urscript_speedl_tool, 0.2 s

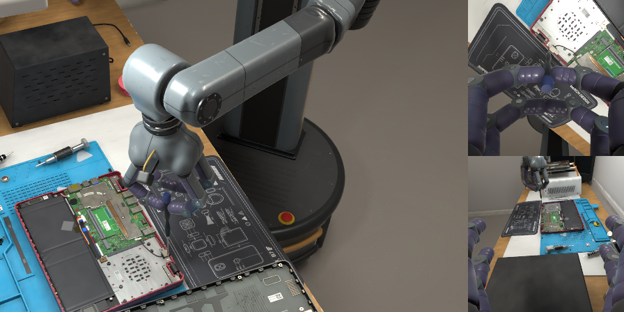R -329 778 1187, 51 29 -81, -86 9 -50, 151, tips 22 -87 176, 22 87 176, -22 87 176, -22 -87 176. L -26 892 792, 11 99 1, -94 10 33, 4, tips 22 12 156, 22 -11 156, -22 -6 154, -22 7 154. Camera 1039, 6 70 71, 100 -9 0

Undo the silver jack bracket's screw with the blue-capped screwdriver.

speedl(in_tool([0.000, 0.000, 0.000, 0.00, 0.00, 0.00]), a=5) # right
rq_move(0) # right
set_thumb([0.000, 0.000, 0.000]) # right
set_index([0.000, 0.000, 0.000]) # right
set_middle([0.000, 0.000, 0.000]) # right
set_ring([0.000, 0.000, 0.000]) # right
speedl(in_tool([0.010, -0.044, 0.000, 0.20, 0.08, 1.93]), a=5) # left
rq_move(255) # left
set_thumb([0.000, 0.000, 0.000]) # left
set_index([0.000, 0.000, 0.000]) # left
set_middle([0.000, 0.000, 0.000]) # left
set_ring([0.000, 0.000, 0.000]) # left
